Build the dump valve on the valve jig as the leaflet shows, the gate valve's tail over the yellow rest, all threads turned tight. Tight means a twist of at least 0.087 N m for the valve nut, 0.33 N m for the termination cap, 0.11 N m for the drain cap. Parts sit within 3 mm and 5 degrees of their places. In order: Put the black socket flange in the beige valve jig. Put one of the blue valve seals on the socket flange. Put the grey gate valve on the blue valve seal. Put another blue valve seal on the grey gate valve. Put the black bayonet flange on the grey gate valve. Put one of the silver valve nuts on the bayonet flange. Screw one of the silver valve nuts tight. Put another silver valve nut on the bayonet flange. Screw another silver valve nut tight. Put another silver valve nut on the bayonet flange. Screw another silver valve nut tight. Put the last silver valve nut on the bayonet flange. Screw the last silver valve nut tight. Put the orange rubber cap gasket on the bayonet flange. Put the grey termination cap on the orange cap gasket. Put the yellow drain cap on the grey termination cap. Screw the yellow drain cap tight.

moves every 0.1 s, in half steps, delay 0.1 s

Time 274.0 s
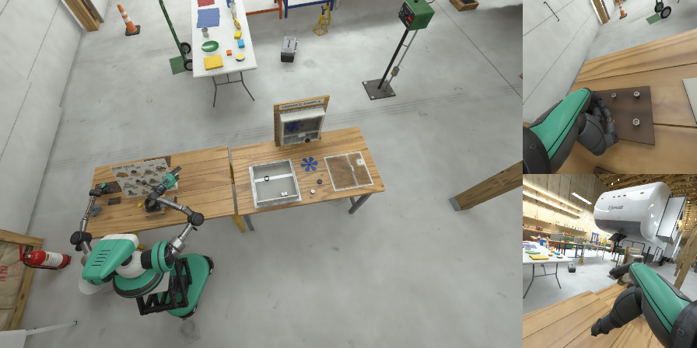C563 R321852433506572569568446550096t515488623i523606624m507606625r490540566l479539560e354894365 L151935444513598511564500423001t517466606i518444608m506457574r490460566l478461560e156893334

Lt501499499i501503498m500500499r500500499l500500499
Lt501496497i501505496m500500497r500500497l501500497
Lt501494497
Lm500500497r500500497
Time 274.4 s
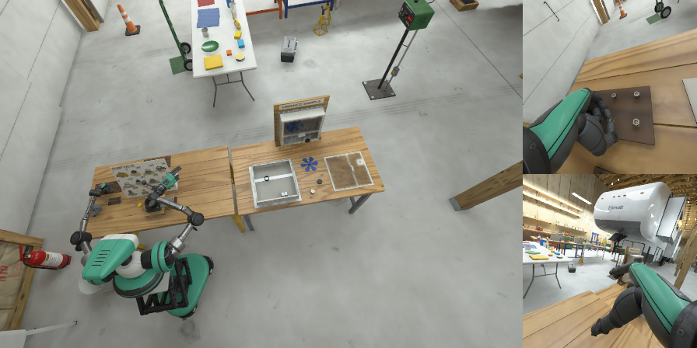C563 R321852433506572569568446550096t515488623i523606624m507606625r490540566l479539560e354894365 L151935444513598511564500423000t518466606i519445607m506457572r490460564l479461558e156893334

Lt500494498i501506498m500500497r500500497l501499497
Lm500500497
Lm500500497r500500497
Li501506497m500500497r500500497l500500498
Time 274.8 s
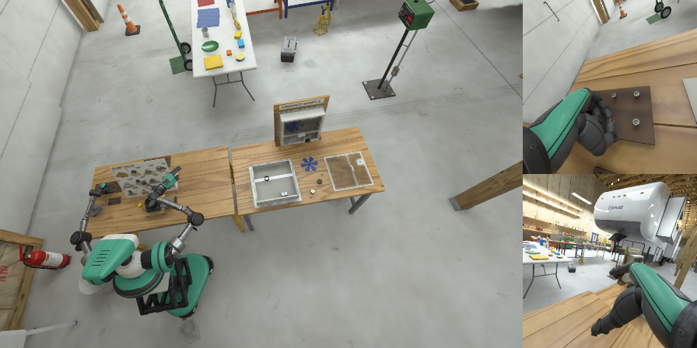C563 R321852433506572569568446550096t515488623i523606624m507606625r490540566l479539560e354894365 L151935444513598511564500423000t517465606i519445608m506457569r490460561l479460555e156893334

hold
Lm500500497r500499497l500500498
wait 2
Lm500499498r499499499l500499499
hold
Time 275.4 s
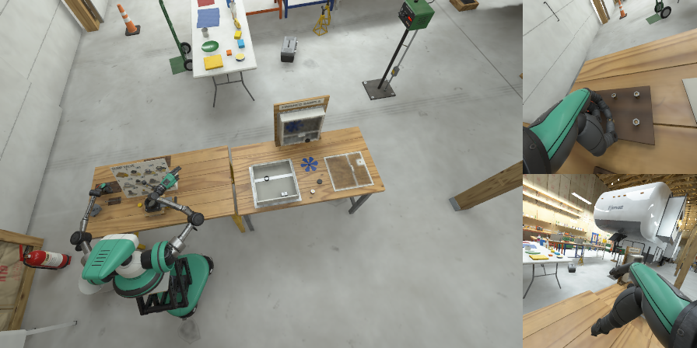C563 R321852433506572569568446550096t515488623i523606624m507606625r490540566l479539560e354894365 L151935444513598511564500423000t517465606i519445608m506456564r490459557l479460552e156893334

hold
L501490499m500499499r500499499l500499499
L504478496
L514456492
L529438484500498500500
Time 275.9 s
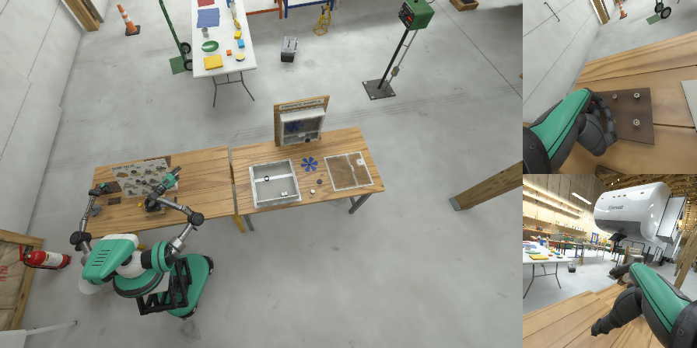C563 R321852433506572569568446550096t515488623i523606624m507606625r490540566l479539560e354894365 L153930443513598511564500423000t517465606i519445608m506455562r490458556l478458551e155892333

L549422473500496500500
L569416462500494500500
L587422453500492500500
L600436446500492500500e494478494
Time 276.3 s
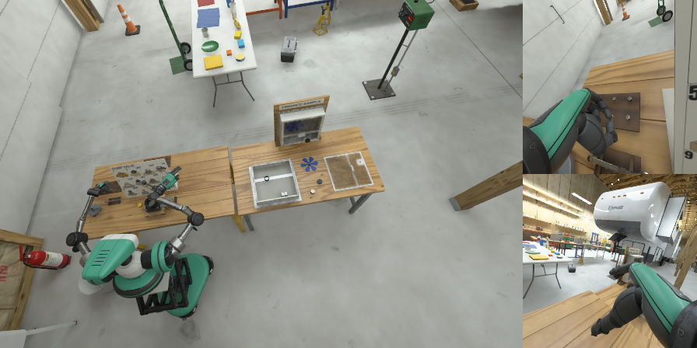C563 R321852433506572569568446550096t515488623i523606624m507606625r490540566l479539560e354894365 L163916437513598512566501425000t517465606i519445608m506455562r490458556l478458551e153889331

L610452442497492500500e501478501
L615462438497490500500e508482509
L619472436497490500500e516488520
L620480435499490499500e523490527
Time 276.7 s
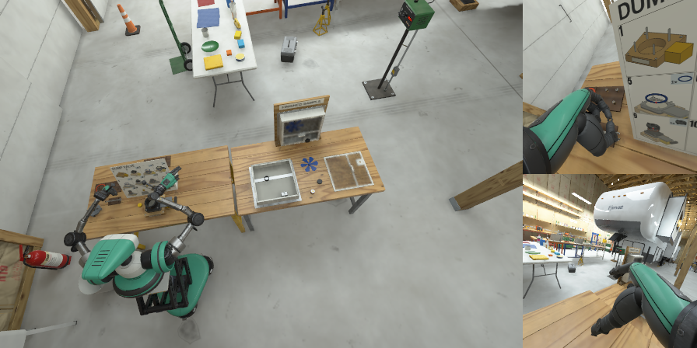C563 R321852433506572569568446550096t515488623i523606624m507606625r490540566l479539560e354894365 L186906425512598513571501430000t517465606i519445608m506455562r490458556l478458551e153885331

L622488437497490500500e532492533
L622494437497490500500e543488539
L623500435500490500500e543468536
L622510434500492500500e544444532
